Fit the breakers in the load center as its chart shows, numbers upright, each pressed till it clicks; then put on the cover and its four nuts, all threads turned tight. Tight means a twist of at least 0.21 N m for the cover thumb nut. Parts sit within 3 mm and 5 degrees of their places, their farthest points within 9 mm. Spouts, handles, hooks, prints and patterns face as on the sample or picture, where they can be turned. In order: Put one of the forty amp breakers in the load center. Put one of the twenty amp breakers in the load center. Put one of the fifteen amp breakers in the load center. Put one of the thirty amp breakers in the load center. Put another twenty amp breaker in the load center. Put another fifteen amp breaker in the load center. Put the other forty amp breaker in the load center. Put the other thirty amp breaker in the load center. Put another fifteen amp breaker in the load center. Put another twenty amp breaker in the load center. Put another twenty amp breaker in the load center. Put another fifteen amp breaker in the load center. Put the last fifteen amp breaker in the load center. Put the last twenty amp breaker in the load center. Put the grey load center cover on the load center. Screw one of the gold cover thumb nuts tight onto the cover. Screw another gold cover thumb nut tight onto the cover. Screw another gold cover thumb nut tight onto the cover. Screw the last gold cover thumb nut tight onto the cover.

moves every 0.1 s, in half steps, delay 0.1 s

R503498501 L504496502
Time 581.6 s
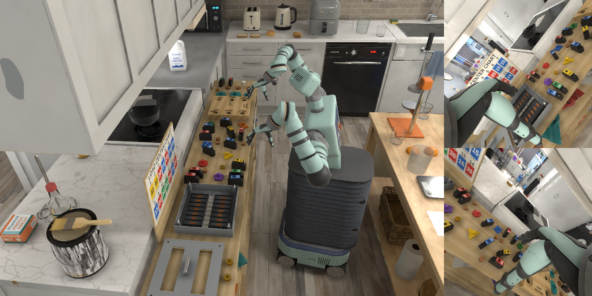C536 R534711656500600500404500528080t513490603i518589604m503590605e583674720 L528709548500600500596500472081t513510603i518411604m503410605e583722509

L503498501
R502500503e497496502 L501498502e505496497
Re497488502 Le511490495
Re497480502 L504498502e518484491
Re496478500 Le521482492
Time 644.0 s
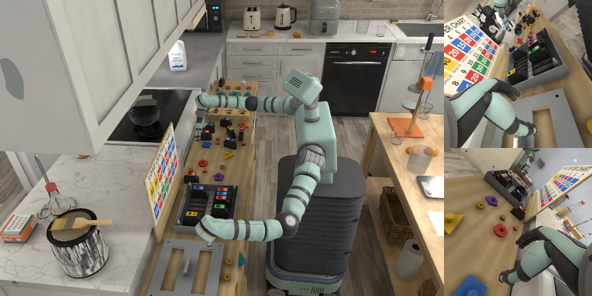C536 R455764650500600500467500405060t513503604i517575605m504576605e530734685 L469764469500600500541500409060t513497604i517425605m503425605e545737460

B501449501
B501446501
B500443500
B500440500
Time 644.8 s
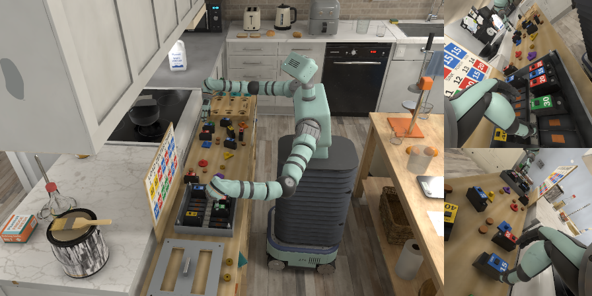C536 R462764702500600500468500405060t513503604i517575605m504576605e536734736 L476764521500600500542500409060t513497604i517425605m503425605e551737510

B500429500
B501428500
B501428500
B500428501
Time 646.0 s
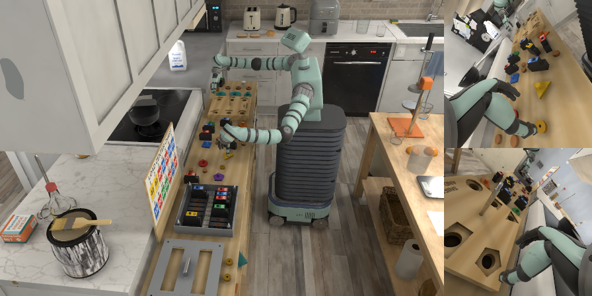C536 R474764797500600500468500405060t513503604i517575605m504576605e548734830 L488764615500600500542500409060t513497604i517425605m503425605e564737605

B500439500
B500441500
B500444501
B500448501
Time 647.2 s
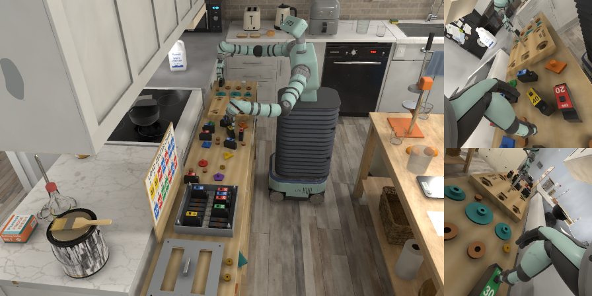C536 R482764859500600500468500405060t513503604i517575605m504576605e556734895 L496764678500600500542500409060t513497604i517425605m503425605e572737670

B501486500
B501491500
B500496500
hold
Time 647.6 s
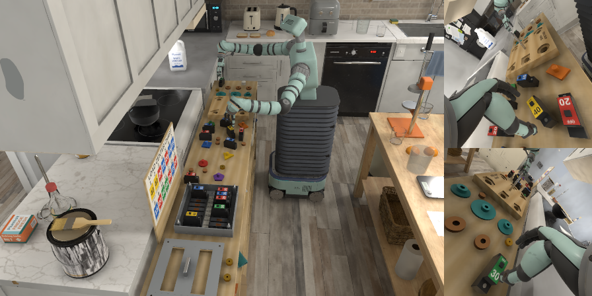C536 R482764864500600500468500405060t513503604i517575605m504576605e557734901 L497764683500600500542500409060t513497604i517425605m503425605e573737676

hold
hold
hold
hold
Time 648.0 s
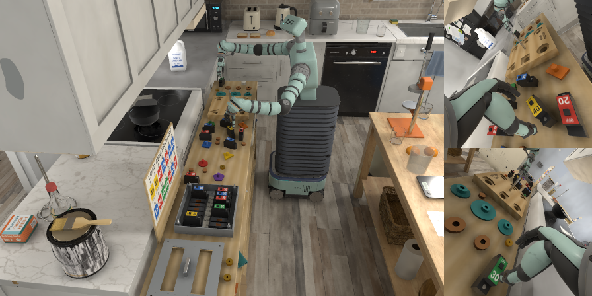C536 R482764863500600500468500405060t513503604i517575605m504576605e557734901 L497764682500600500542500409060t513497604i517425605m503425605e573737676

R502506515 L503504517
R504516526 L504514528
R504526521 L503522524
R503530512 L504528514
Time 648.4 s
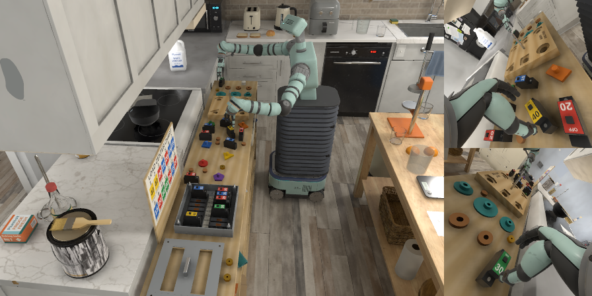C536 R482767867500600500468500405060t513503604i517575605m504576605e558735902 L497767686500600500542500409060t513497604i517425605m503425605e573738676

R503520505 L503518505
hold
L504496502
hold
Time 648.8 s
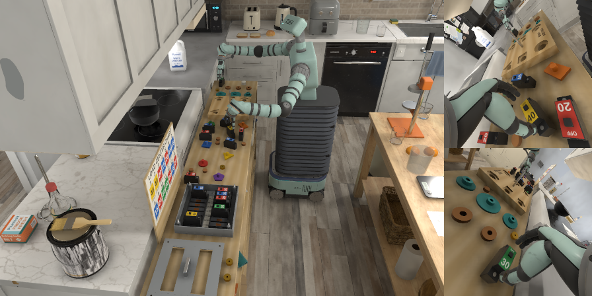C536 R482771868500600500468500405060t513503604i517575605m504576605e558738902 L497771687500600500542500409060t513497604i517425605m503425605e574741677

hold
hold
R502514499t500505500i500496500m500495500 L501516502t500493500i501506500m500505500
R503532498498502501500 L501534502
R502530499t500505500i500496500m500495500 L503532501i500506500m500505500
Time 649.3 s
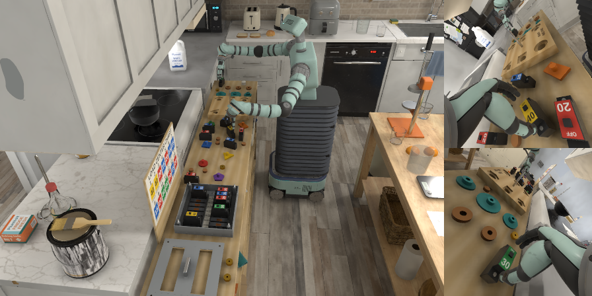C536 R482772867500600500468500405058t513504604i517575605m504575605e558738901 L497772687500600500542500409058t513496604i517426605m503426605e574742677

R503520501500500500500t500505500i500496500m500495500 L503520501498502501500t500495500i500506500m500505500
R504510502t500504500i500496500m500495500 L504508502t500495500i500505500m500505500
R504504502t500504500i500495500m500495500 L504500502t499500500i500500501m500505500
Rt500499500i500495500m500499500 Li500501500m501500500
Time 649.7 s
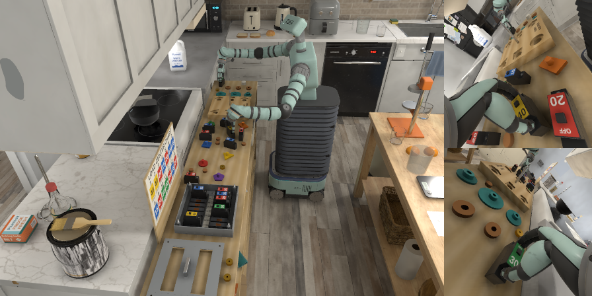C536 R482778867500600500467500406047t513509605i517569605m504568605e559741901 L497778687500600500541500409046t513490604i518433605m503432605e575745678

Rt499500500i501500500 L501500502t501492500i500506500m500501500
Rt500509499i500496499m500497499 L501498502t502483498i500511498m500504499
R501494502t501518498i500492499m500495499 L501492502t502478497i499513498m500507499
R501476502t501523496i500488498m500493498 L501474502
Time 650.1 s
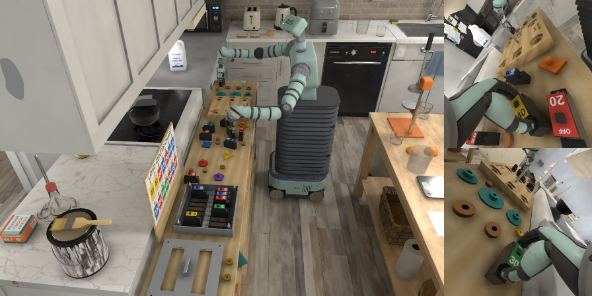C536 R482778867500600500467500405046t513508604i518567606m504568606e559741901 L497778687500600500541500409045t513490604i518433605m503432605e574745678

R503452501t501521496 L504450502t502478496i499514498m500508499
R506428501t501521496i500486498m500491498 L506424501
R508412497500502500500i499486498 L506410501
R518418479500512500500 L504418502
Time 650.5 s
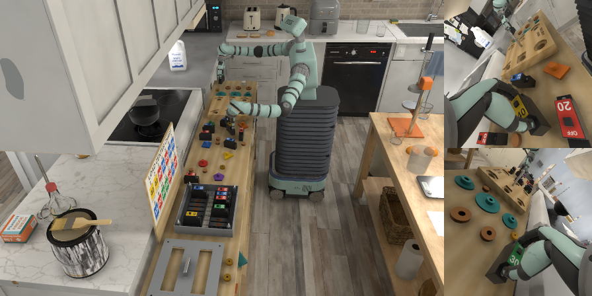C536 R482771867500600500467500406042t513512604i518567605m504567605e558737902 L497771687500600500541500409043t513489605i517434605m503433605e574740676

R531436455500524500500 L504438502
R545464429499538498500 L503466501
R557486410497546499500 L503488501
R562496404498550501500
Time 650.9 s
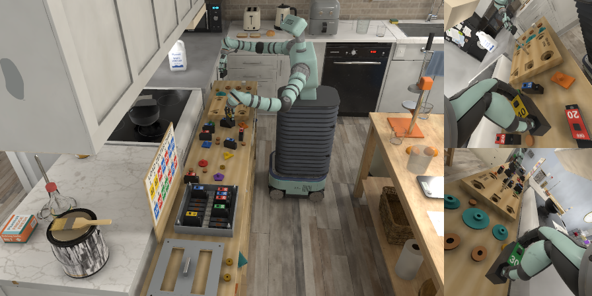C536 R488756857500600501451501413042t513511604i517566605m504567605e561732907 L497756687500600500541500409043t513489605i517434605m503433605e573732675

R563498401498550501500
R563496401497550499500
R563496401497552499500
R561496402497552499500
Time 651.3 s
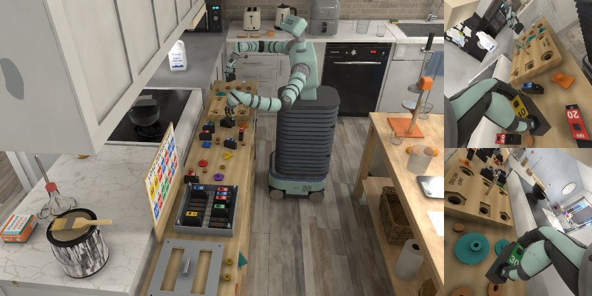C536 R500756838499600501425500434042t513511604i517566605m504567605e561730908 L497756687500600500541500409043t513489605i517434605m503433605e573732675

R561496402497550499500e447472427 Lt500479496
R561496402499550498500e442464409
R562494404499552498500
R561494405497552499500
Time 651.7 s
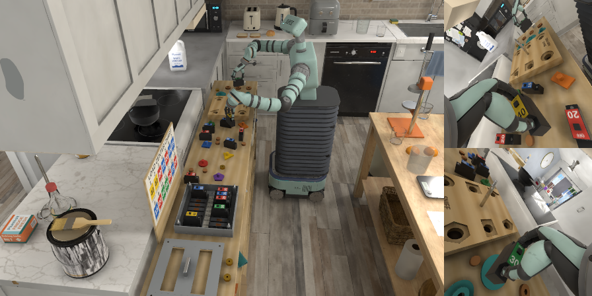C536 R515756813500600500404500472042t513511604i517566605m504567605e550722893 L497756687500600500541500409043t513489605i517434605m503433605e573732675

R557494410497548499500
R546494431498538501500
R533494455498526501500
R518496479497514499500
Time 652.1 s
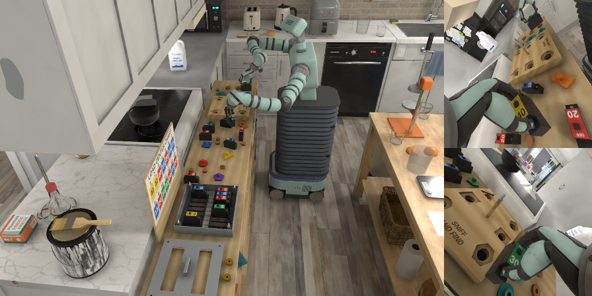C536 R527756794499600500400499507042t513511604i517566605m504567605e544706867 L497756687500600500541500409043t512489605i517434605m503433605e573732675

hold
hold
hold
hold
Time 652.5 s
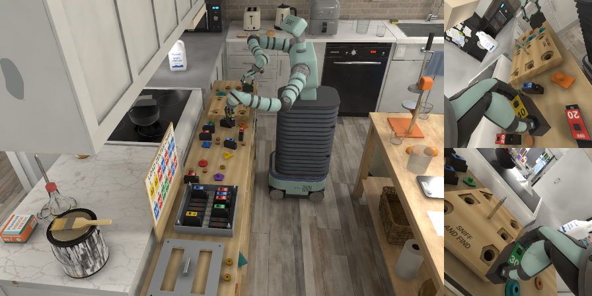C536 R529756791500600499401500513042t513511604i517566605m504567605e544704862 L497756687500600500541500409043t512489605i517434605m503433605e573732675

B500502500
B500506500
B501511500
B501515500
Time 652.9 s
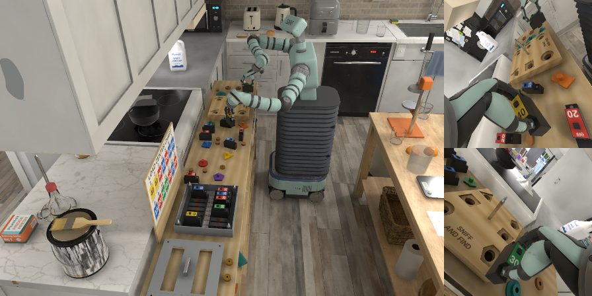C536 R529755790500600499401500513042t513511604i517566605m504567605e544704861 L497756686500600500541500409043t512489605i517434605m503433605e573732674

B501520501
B501524501
B501528500
B501532500
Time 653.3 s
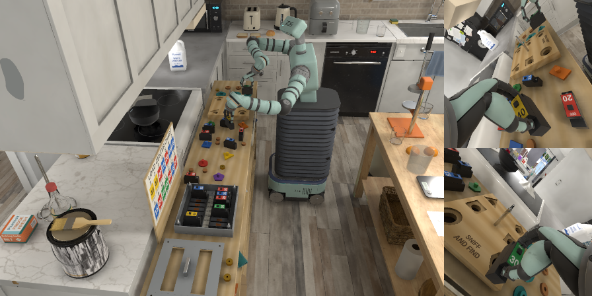C536 R527756781500600499401500513042t513511604i517566605m504567605e542704852 L495756677500600500541500409043t512489605i517434605m503433605e571732666

B502536501
B502539501
B502543501
R503496501 B502547501
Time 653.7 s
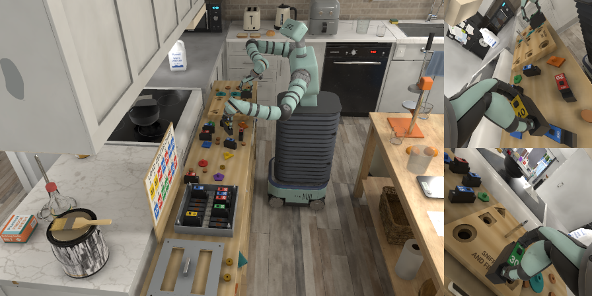C536 R525755766500600499401500513042t513511604i517566605m504567605e539704837 L493756661500600500541500409043t512489605i517434605m503433605e569732650

B502550501
B503553501
B503556501
B503559501
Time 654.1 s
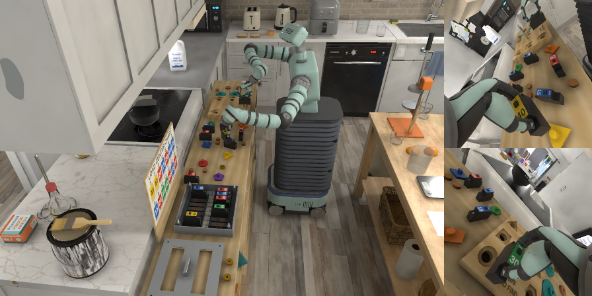C536 R521755743500600499401500513042t513511604i517566605m504567605e535704814 L490756639500600500542500409043t512489605i517434605m503433605e565732628

B503561501
B503563502
B502565502
B503567501
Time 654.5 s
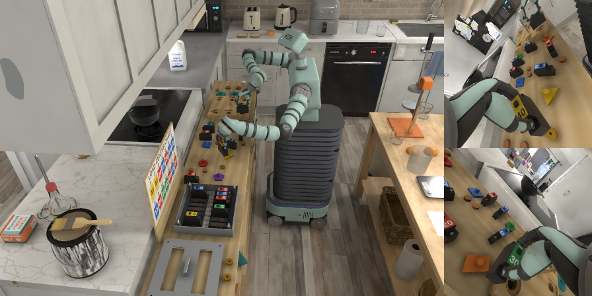C536 R516756716500600499401500512042t513511604i517566605m504567605e530704787 L485756612500600500542500409043t512489605i517434605m503433605e561732601

B503569501
B503570502
B503571502
B504572501
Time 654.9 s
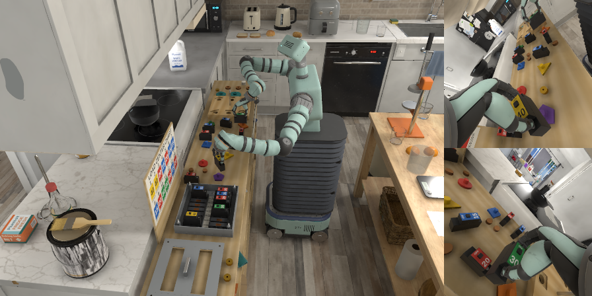C536 R512755689500600499401500512042t513511604i517566605m504567605e525704757 L482756585500600500542500409043t512489605i517434605m503433605e557732570

B504572501
B503572502
B503572502
B503571501
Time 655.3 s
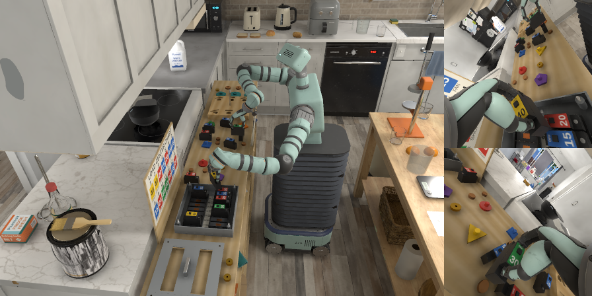C536 R506756653500600499401500511042t513511604i517566605m504567605e520704724 L476756548500600500543500410043t512489605i517434605m503433605e553732538

B503571501
B503570502
B503568502
B503567501
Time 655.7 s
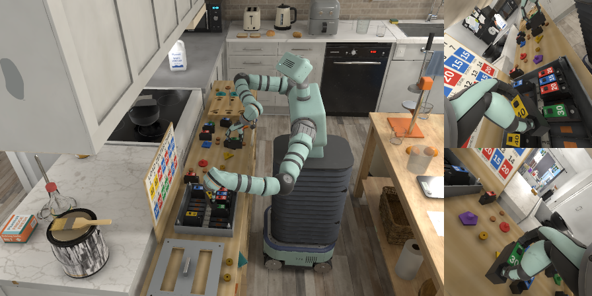C536 R502755625500600499401500511042t513511604i517566605m504567605e515704692 L473756520500600500543500410043t512489605i517434605m503433605e548732506

B503566501
B503564501
B503561501
B503559501
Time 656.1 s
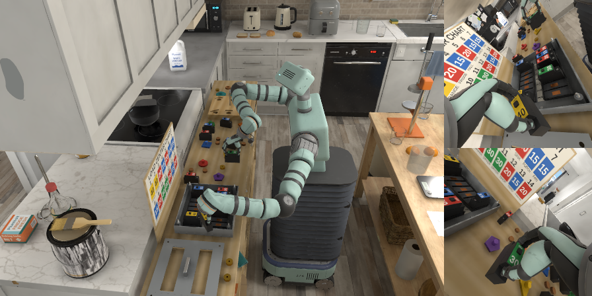C536 R497755591500600499401500510042t513511604i517566605m504567605e510704663 L468756486500600500544500410043t512489605i517434605m503433605e544732477

B503556502
B502553501
B502551501
B502547501
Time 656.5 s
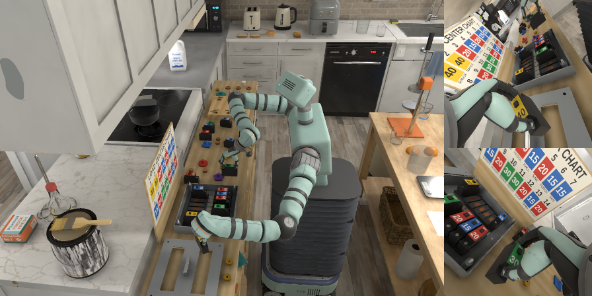C536 R494756565500600499401500510042t513511604i517566605m504567605e506704638 L465756460500600500544500410043t512489605i517434605m503433605e541732451

B502543501
B502540501
B502537501
B502532500
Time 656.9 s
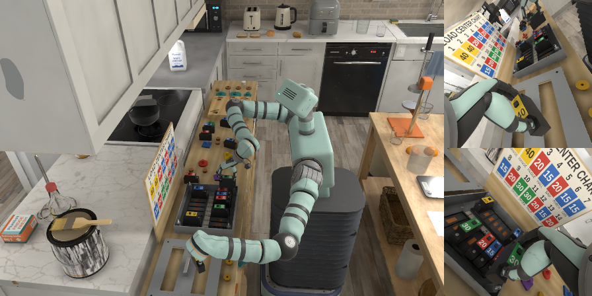C536 R491755545500600499400500510042t513511604i517566605m504567605e503704618 L462756440500600500544500410043t512489605i517434605m503433605e539732431

B501528500
B501524501
Lt502479496i500514498m500508498 B501520501
B501516500
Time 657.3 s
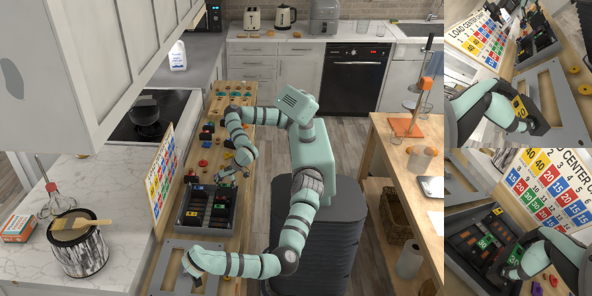C536 R489756532500600499400500510042t513511604i517566605m504567605e501704605 L461756427500600500544500410043t512489605i517434605m503433605e537732418

B501511500
B500507500
hold
hold
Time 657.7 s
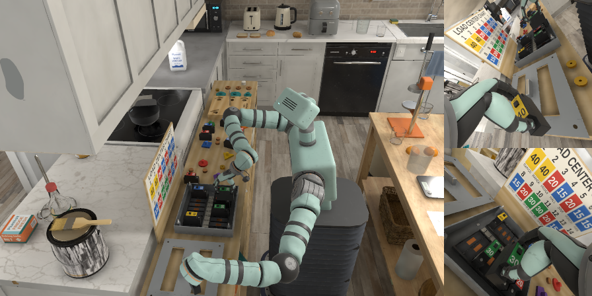C536 R488756527500600499400500510042t513511604i517566605m504567605e500704599 L460756422500600500545500410043t513489605i518434606m503433605e536732413

hold
hold
hold
R488498500500502500500
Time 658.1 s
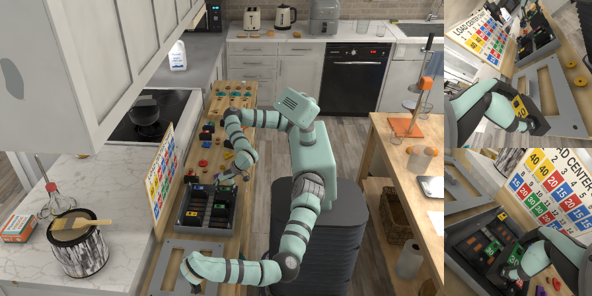C536 R488755527500600499400500510042t513511604i517566605m504567605e500704599 L460756422500600500544500410043t513489605i518434606m503433605e536732413

R475498502
R476504503500502500500
R481510503501504502500
R489506502
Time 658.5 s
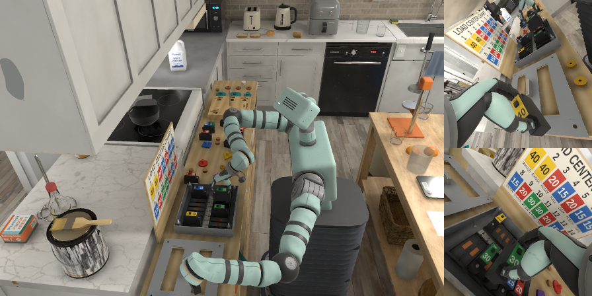C536 R484756527500600499401500511042t513511604i517566605m504567605e500706599 L460756422500600500544500410043t513489605i518434606m503433605e536732413

R498498501500500500500
hold
hold
R503510505
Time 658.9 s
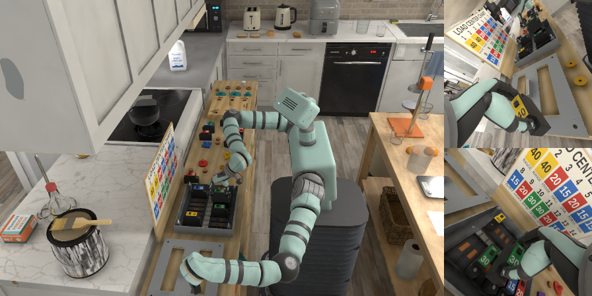C536 R482758527500600500401500512042t513511604i517566605m504567605e500707599 L460756422500600500544500410043t513489605i518434606m503433605e536732413

R505526504498500501500
R505540504
R502548503e497546499
R503544501e498544497
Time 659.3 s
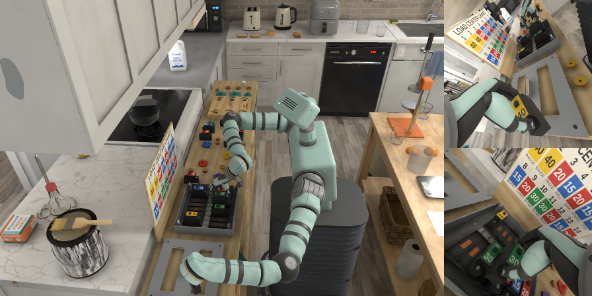C536 R482763527500600500401500512042t513511604i517566605m504567605e500711599 L460756422500600500544500410043t513489605i518434606m503433605e536732413

R504534502e500532496
R504520502
R503506501
R504500502
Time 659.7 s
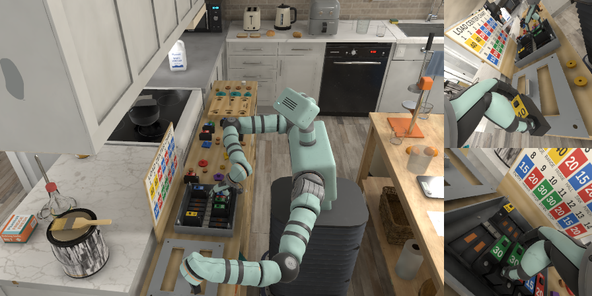C536 R482772527500600500401500512042t513511604i517566605m504567605e499718599 L460756422500600500544500410043t513489605i518434606m503433605e536732413

hold
hold
hold
R501500502
R501504502
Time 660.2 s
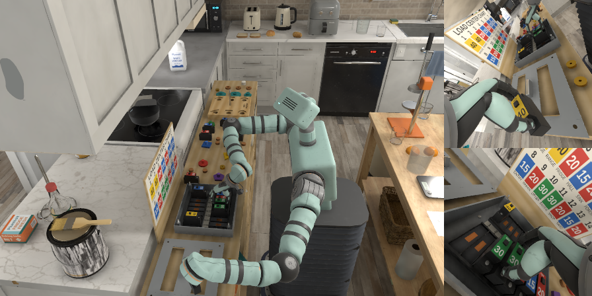C536 R482772527500600499401500512042t513511604i517566605m504567605e499718599 L460756422500600500544500410043t513489605i518434606m503433605e536732413

R501506502
R503508501
R503514501
R501518502
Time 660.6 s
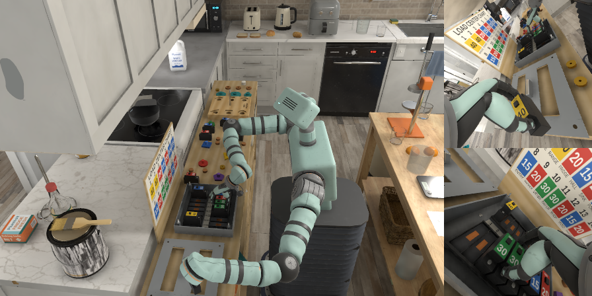C536 R482775527500600500401500512042t513511604i517566605m504567605e499720599 L460756422500600500544500410043t513489605i518434606m503433605e536732413

R502522503
R502528503
R502528503
hold
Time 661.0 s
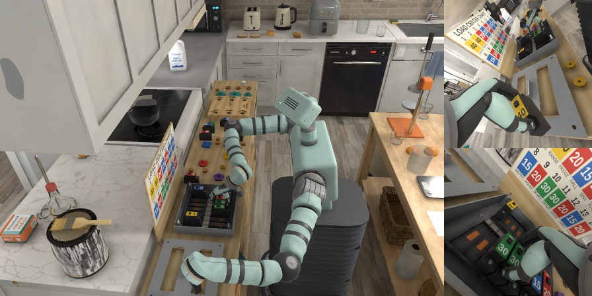C536 R482775527499600499401499512042t513511604i517566605m504566605e499721599 L461756422500600500544500410043t513489605i518434606m503433605e536732413

hold
Lt500479496
Rt501517498i500490499m500494499 L499496506
R502516503t500506500i500497500m500498500 L497496525500492500500
R504506502t500499500i500501500m500501500 L495496553500484500500
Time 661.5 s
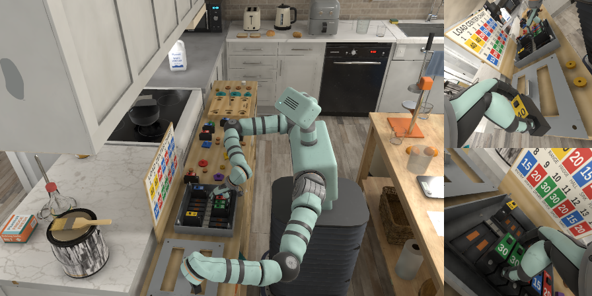C536 R482775527499600499401499512042t513511604i517566605m504566605e499721599 L461756422500600500544500410043t512489605i518434606m503433605e536733413

R504502502t500499500i500502500 L495494586500476500500
R504494502t500498500i500502500m500502500 L495494612500468500500
R504474502t500498500i500503500m500503500 L493494625499464503500
R504452510500502500500t500495500i500506500m500506500 L494492629501462502500e482508509
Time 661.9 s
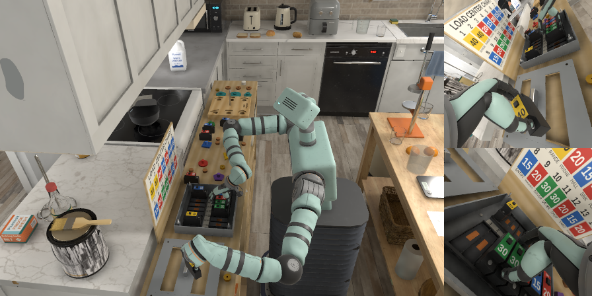C536 R482775527500600499401500512047t513508604i517568605m504568605e499720599 L458756439500600499560499420043t512489605i518434606m503433605e539734412

R501446539500510500500t500494500i500507500m500507500 L494494629501462502500e466506517
R495452571500520500500t500496500 L494496629501464502500e452506525
R490470601500528500500 L492494630501464502500e437504535
R489490618500532500500 L492496630501462502500e424506548
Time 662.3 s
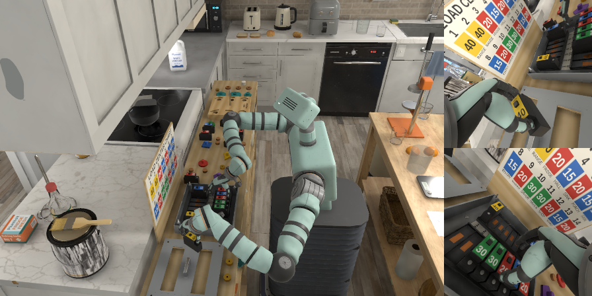C536 R481765535500600499402500520058t513503604i517574605m503574605e500710605 L456756467500600498580499440043t512489605i518434606m503433605e532734415

R490498622500532500500 L491496629501462502500e416508562
R489498625502534499500 L491494629501464502500e410504578
R491498624502534499500 L494494626501464502500e410500590
R490498622502534499500 L495496619501466502500
